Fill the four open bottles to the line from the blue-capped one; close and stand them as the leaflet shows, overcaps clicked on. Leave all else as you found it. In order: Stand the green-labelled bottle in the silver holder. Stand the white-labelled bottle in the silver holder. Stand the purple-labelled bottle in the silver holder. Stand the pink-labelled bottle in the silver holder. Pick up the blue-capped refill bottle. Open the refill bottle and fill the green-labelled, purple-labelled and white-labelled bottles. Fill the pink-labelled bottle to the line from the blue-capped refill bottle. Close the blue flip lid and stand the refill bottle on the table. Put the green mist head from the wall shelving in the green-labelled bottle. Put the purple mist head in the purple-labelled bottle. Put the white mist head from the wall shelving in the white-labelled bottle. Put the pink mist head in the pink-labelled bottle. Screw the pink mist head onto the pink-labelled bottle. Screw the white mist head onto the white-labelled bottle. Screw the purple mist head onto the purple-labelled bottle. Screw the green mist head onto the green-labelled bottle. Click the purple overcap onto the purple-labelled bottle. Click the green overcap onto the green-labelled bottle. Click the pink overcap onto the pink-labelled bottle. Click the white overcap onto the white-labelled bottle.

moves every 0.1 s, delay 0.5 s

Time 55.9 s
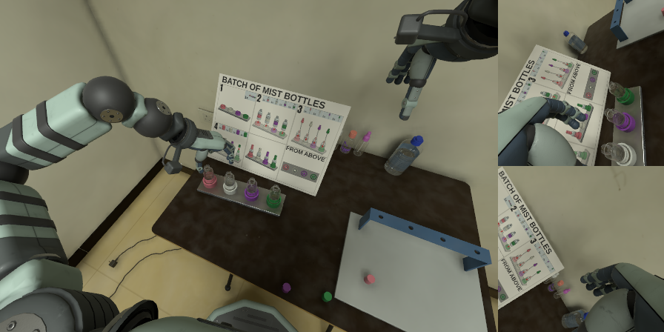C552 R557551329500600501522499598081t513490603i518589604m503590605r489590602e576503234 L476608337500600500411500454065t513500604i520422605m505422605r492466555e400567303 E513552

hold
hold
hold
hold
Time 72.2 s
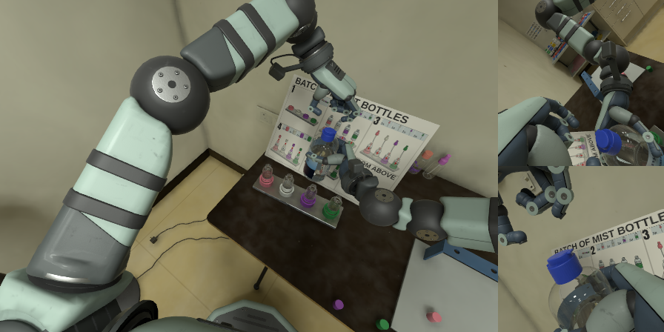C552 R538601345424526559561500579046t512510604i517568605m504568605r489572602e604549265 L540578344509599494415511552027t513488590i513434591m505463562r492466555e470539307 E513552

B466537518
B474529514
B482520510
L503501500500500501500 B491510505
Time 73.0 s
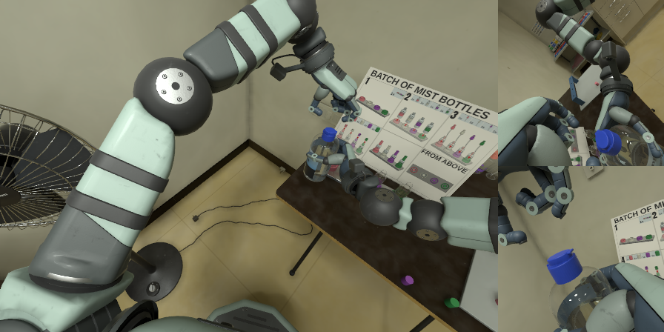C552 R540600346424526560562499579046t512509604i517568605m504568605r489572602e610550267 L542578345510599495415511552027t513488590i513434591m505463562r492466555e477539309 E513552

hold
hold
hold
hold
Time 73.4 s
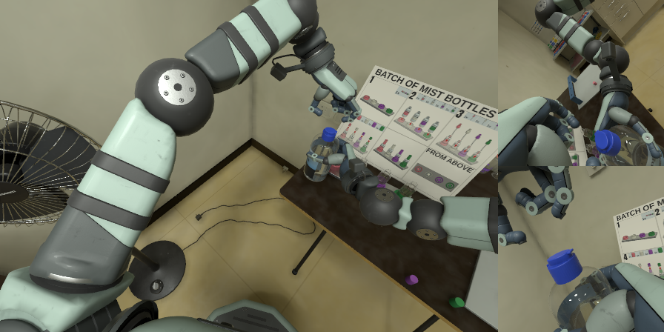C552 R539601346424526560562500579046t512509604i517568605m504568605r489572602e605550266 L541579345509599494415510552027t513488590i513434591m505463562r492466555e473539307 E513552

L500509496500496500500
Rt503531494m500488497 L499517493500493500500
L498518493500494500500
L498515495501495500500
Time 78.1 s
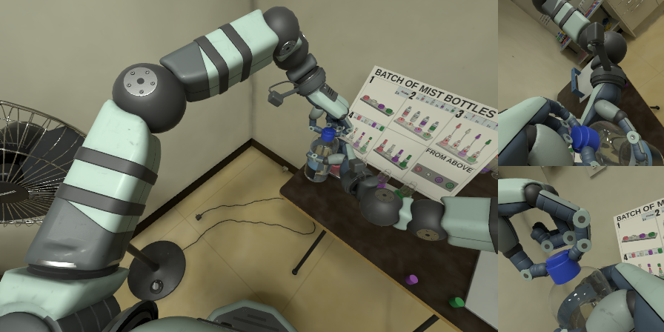C552 R540601346424526559562500579046t512509604i518568605m503568605r489571602e606549266 L541588342514599494411515543013t513477590i514439591m505463558r492466551e462545315 E513552

L499499499495500491500t501496500i501509495
L499499498498500495500t501495500i501511494r500499499
Rt504532494r501494499 Li500505497
Li500503500m500500501
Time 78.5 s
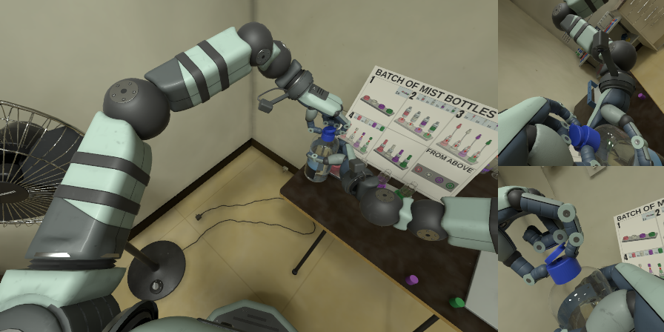C552 R540601346424526560562500579046t512509604i517568605m503568605r489571602e607549266 L542588342532594485416535541012t514476589i514438593m505463555r492466549e453553318 E513552

Lt500498499i500500501m500501503r500501502
Lm500501504r500501503
L500501498t499500500i500500499m500501504r500501503
L501502498501500502500t499505502i499497499m500500504r500501504
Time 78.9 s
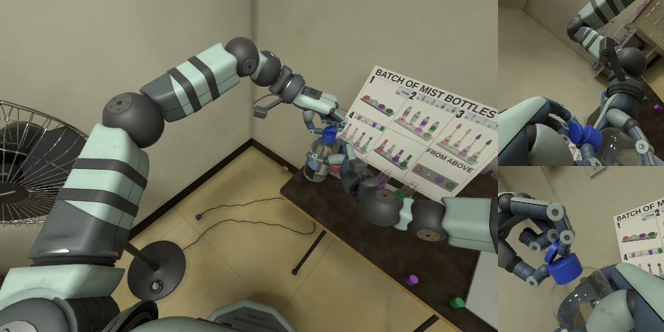C552 R540601346424526560562500579046t512509604i517568605m503568605r489571602e607550266 L542587342543588480421548538009t515475590i515444590m505462552r492464547e449559320 E513552

L502501498503500505500t499510502i499494500m500500504r500501505
L500498498504500508500t499511501i499493500r500501505
L497495499505500512500t499509500i499494500
L493492501507500515500i500496500m500500503
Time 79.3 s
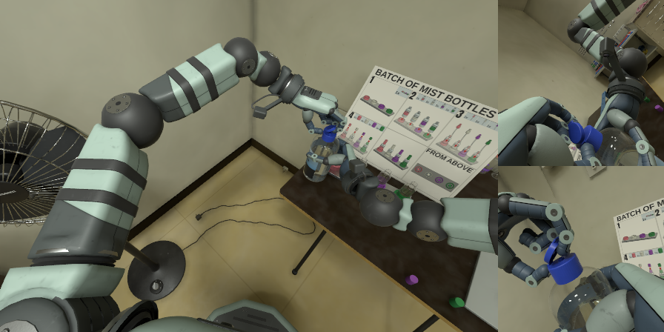C552 R540601346424526560562500579046t512509604i517568605m503568605r490571602e606550266 L542587343543588480421548538009t515474589i514443591m505463555r492465549e449560320 E513552

L489490503508500516500t500502500i500499500m500500503e525470486
L485489505509500517500e527471484
L484490505509500517500
L484492505508500516500i500501500
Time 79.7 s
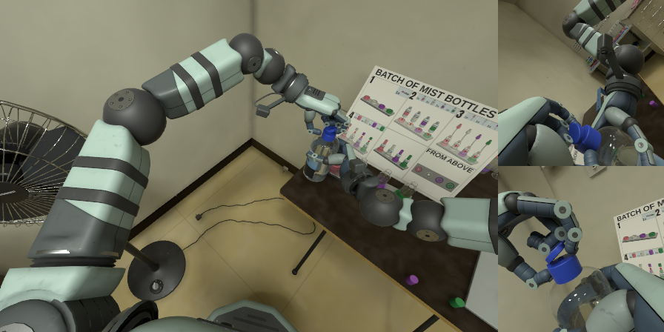C552 R540601346424525560562500579046t513509604i517568605m503568605r490571602e606550266 L542588342537591483418541539020t514482591i514437591m506464559r492466554e451556319 E513552

L486495504506500513500
L489499503i500502500
L492501502501500502500
L494501501
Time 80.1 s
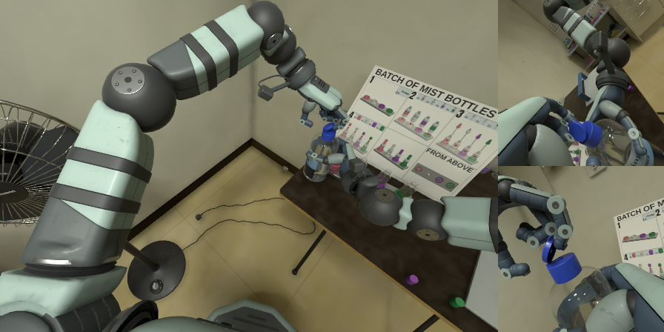C552 R539600346424526560562500579046t513509604i518568605m503568605r490571601e606549266 L537584345515599493411516543026t513487591i513433591m505464562r492467556e460543314 E513552

hold
Li500499500
hold
hold
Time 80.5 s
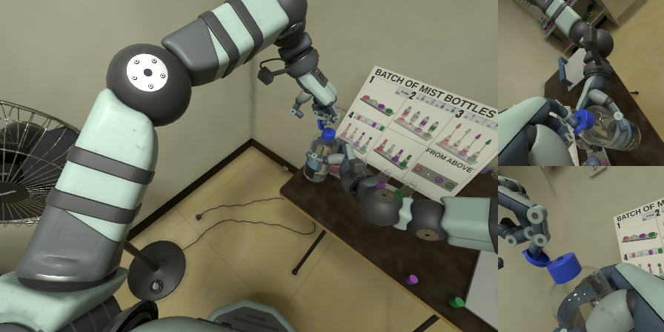C552 R539601346424526560562500579046t513509604i518568605m503568605r490571601e606549266 L532583348497600502410497543026t513487591i513434591m506464562r492467556e467536309 E513552

L498489498
R501499499500500498500t503531494i500483498m501488496r500494499 L498479499
R511497498500500488500 L499480502
R523496497500500478500 L500487505501499499500
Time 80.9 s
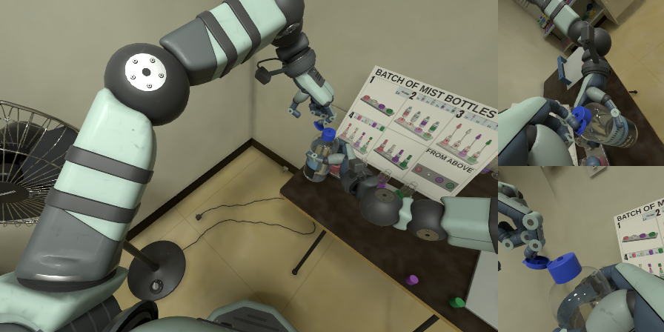C552 R540601346424526560562500579046t513509604i518568605m503568605r490571601e606549266 L531583348497600502410496543025t513487591i513435591m506464562r492467556e467536308 E513552

R530496497500500472500t502530495 L499495508503498497500e504504501
R531497497500500469500 L498502509506496495500e492505506
R530497498499501468500 L498507510507495494500
R529497498499501468500 L497507510506496494500
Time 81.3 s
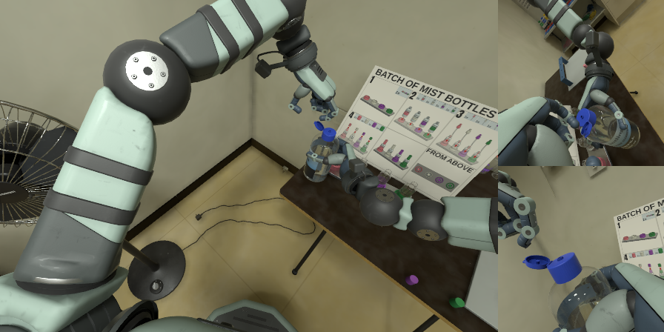C552 R540601346425528559561498579046t513509604i518568605m504568605r490571601e607547264 L531577348497600502410496543026t513487591i513434591m506464562r492467556e470534306 E513552

R528497498500500468500 L498508509506496494500
R529499497500500468500t501530495i499484499m500489497 L499508509507495494500
R529499498500501468500 L499508510507495494500
R527499498500501468500 L500508509506496493500
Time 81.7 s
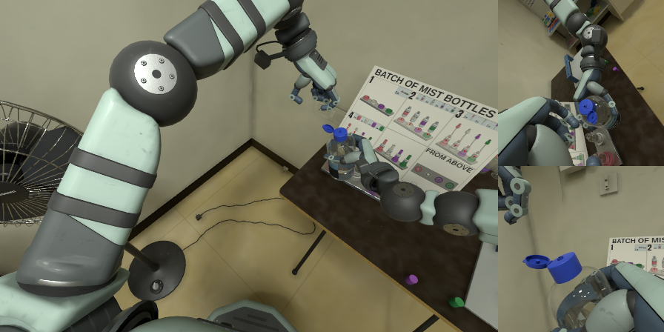C552 R552600345440553560557476579046t514509604i518568605m504568605r490571601e607540258 L531576352500600506408498540026t513487591i513434591m506464562r492467556e468534307 E513552

R525499498499500468500 L508511503505497494500
R526500498499500468500 L517516497505497496500
R531501497500500468500 L527523493506496495500
R536503497500500469500 L534529492507496494500
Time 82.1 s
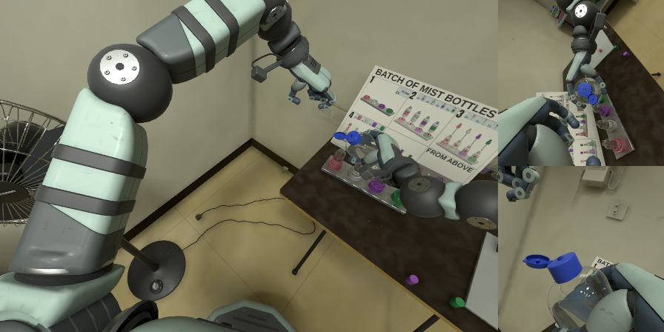C552 R566600345471575560540453579047t514509604i518568605m504568605r490571601e604531253 L532579357508598516406502534026t513487591i513434591m506464562r492467556e459537311 E513552

R538505497500500469500 L536531492507495494500
R536505497500500468500 L536530491507495493500e513528507
R535505497500501468500 L536531491507496493500
R534506498500501468500t500530495i500483498 L535531492507496493500
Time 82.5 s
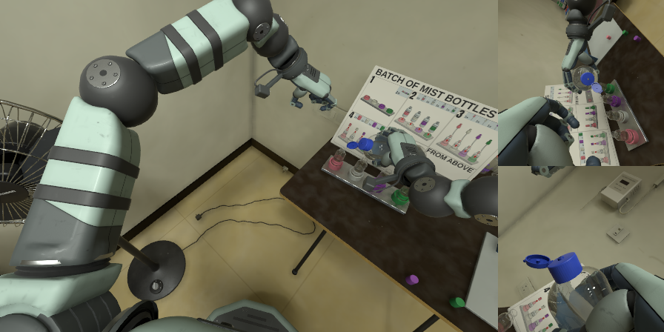C552 R581601344514579559511439579047t514508604i517568605m503568605r489571601e599525254 L537586359515595526404508528026t513487591i513434591m506464562r492467556e453545316 E513552

R534507498500500468500 L535531492507495493500
R533507498500500468500 L535531492507495493500
R533506497500501468500 L535531491507495494500
R532508496499501469500e476548543 L534530491507496494500e529530492
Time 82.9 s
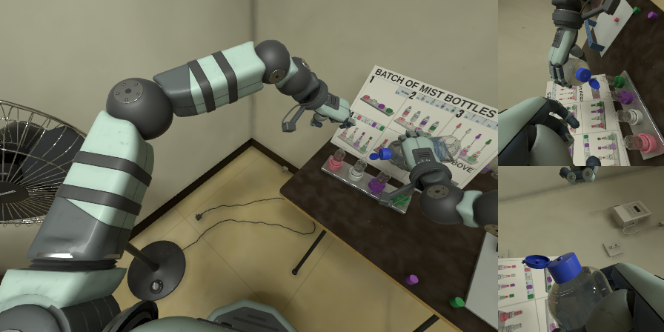C552 R597603344544567559486440579047t514508604i517568605m503568605r489571601e597526258 L551598357521591535404513523026t513487591i513434591m506464562r492467556e456554318 E513552

R524508496500501476500e456550546 L526522492505498496500e524525492
R513505498501500482500e453544537 L518517493503499498500
R505501500501499486500e472531519 L513513494501499498500
R508503496501500487500e489521507 L513512494
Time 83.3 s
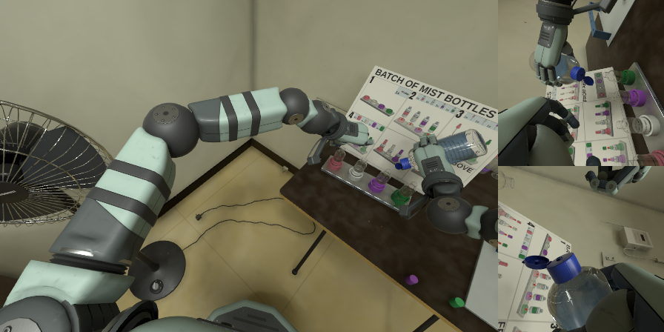C552 R613606343571540558461453579047t513508604i518568605m503568605r490571601e589534274 L568611354527585546404521518026t513487591i513434591m506464562r492467556e465564318 E513552

R510513495501501490500e502517502 L516514492501500500500
R509526496500501495500t499530495i500484498e514515498 L520517491
R506525497e517510497 L516515493
R501512497e510504498 L507506496
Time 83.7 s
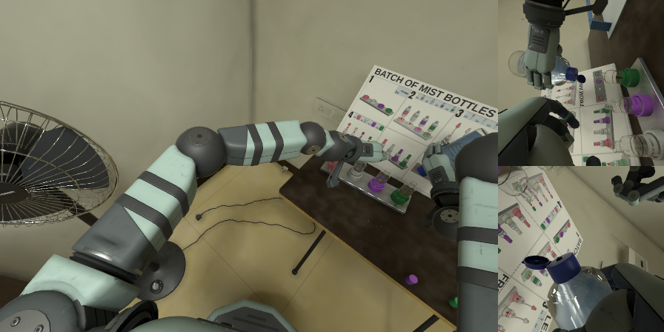C552 R623609343580513558447471580047t513508604i518568605m504568605r490571601e572554292 L580622352529580552404525515026t513487591i513434591m506464562r492467556e474574315 E513552

Re504500499
hold
hold
L499499499
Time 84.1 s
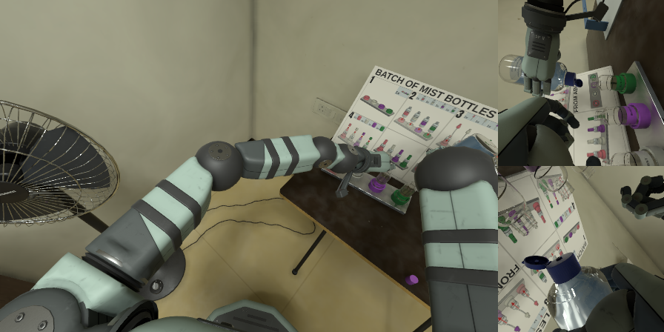C552 R628616343581501558443478579047t513508604i518568605m504568605r490571601e570564294 L588629349529580553404525515026t513487591i513434591m506464562r492467556e484579311 E513552

hold
L499499499
L499499499
hold
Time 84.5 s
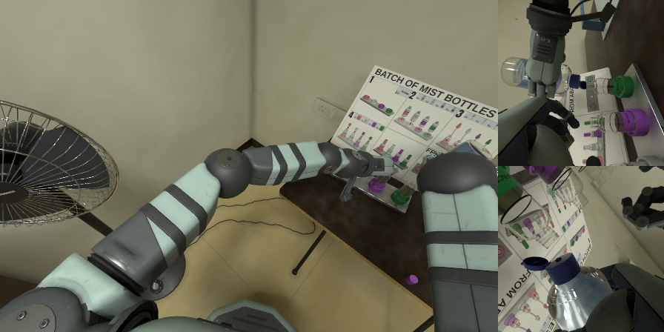C552 R628619342582501558444478580047t512508604i518567605m504568605r490571601e572565294 L590631349530579553404525515026t513487591i513434591m506464562r492467556e486580309 E513552

Rt502530495i499485498
hold
R498499498t501527496i499487499m500491498
R495502500t500521498i499490500m500492498r500495500
